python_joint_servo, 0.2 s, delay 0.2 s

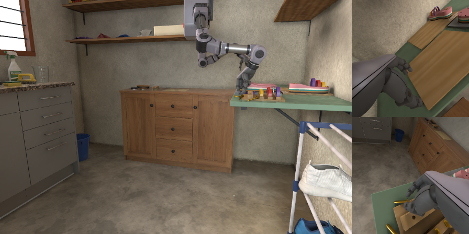R joints -2 48 84 63 -105 -121, 288 -567 907, -2 -29 -96, -52 82 -24, 5, tips 15 32 124, 22 61 126, 5 43 74, -11 41 66, -27 37 59. L joints -3 21 125 28 -83 -6, 440 300 1018, 0 0 -100, -94 34 0, 74, tips 15 -2 125, 25 -91 126, 5 -91 125, -11 -40 66, -27 -38 59. Torso joints 588. Base. Camera 78 -1920 1049, -12 97 -22, 99 12 0
right.servo_j([-0.027, 0.845, 1.461, 1.093, -1.832, -2.118])
right.gripper.move(0.005)
right.move_thumb(0.015, 0.032, 0.124)
right.move_index(0.022, 0.061, 0.126)
right.move_middle(0.005, 0.043, 0.074)
right.move_ring(-0.011, 0.041, 0.066)
right.move_little(-0.027, 0.037, 0.059)
left.servo_j([-0.053, 0.360, 2.185, 0.486, -1.444, -0.099])
left.gripper.move(0.074)
left.move_thumb(0.015, -0.002, 0.125)
left.move_index(0.025, -0.091, 0.126)
left.move_middle(0.005, -0.091, 0.125)
left.move_ring(-0.011, -0.040, 0.066)
left.move_little(-0.027, -0.038, 0.059)
torso.move(0.588)
base.move(0.000, 0.000, 0.000)

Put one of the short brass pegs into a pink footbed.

right.servo_j([0.014, 0.776, 1.361, 0.999, -1.812, -2.191])
right.move_middle(0.005, 0.044, 0.074)
right.move_little(-0.027, 0.038, 0.060)
left.move_thumb(0.015, -0.001, 0.125)
left.move_index(0.024, -0.091, 0.125)
